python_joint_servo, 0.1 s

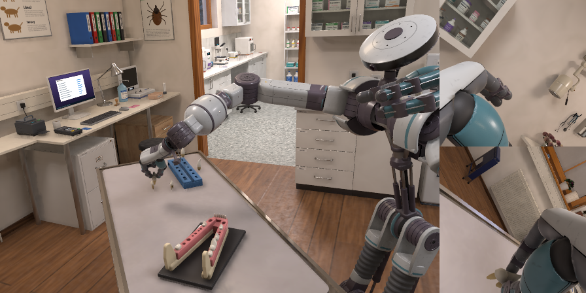R joints 113 36 -112 80 49 -78 62, 882 -328 136, -3 -47 -88, 95 -28 12, 3, tips 22 40 153, 25 72 155, 9 56 79. L joints 47 57 32 123 45 -85 90, 548 583 600, 91 -34 -22, -38 -91 -18, 119, tips 21 14 152, 30 -130 154, 6 -130 154. Torso joints 545. Base. Camera 939 1098 740, -22 -92 -33, -97 25 -5
right.servo_j([1.968, 0.631, -1.953, 1.405, 0.858, -1.367, 1.088])
right.gripper.move(0.003)
right.move_thumb(0.022, 0.040, 0.153)
right.move_index(0.025, 0.072, 0.155)
right.move_middle(0.009, 0.056, 0.079)
left.servo_j([0.817, 1.000, 0.554, 2.143, 0.780, -1.491, 1.566])
left.gripper.move(0.119)
left.move_thumb(0.021, 0.014, 0.152)
left.move_index(0.030, -0.130, 0.154)
left.move_middle(0.006, -0.130, 0.154)
torso.move(0.545)
base.move(0.000, 0.000, 0.000)

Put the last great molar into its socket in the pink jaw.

right.servo_j([1.953, 0.511, -1.936, 1.369, 0.901, -1.514, 1.198])
right.gripper.move(0.000)
right.move_thumb(0.023, 0.050, 0.150)
right.move_index(0.026, 0.062, 0.152)
right.move_middle(0.009, 0.055, 0.080)
left.servo_j([0.815, 0.997, 0.555, 2.143, 0.781, -1.490, 1.564])
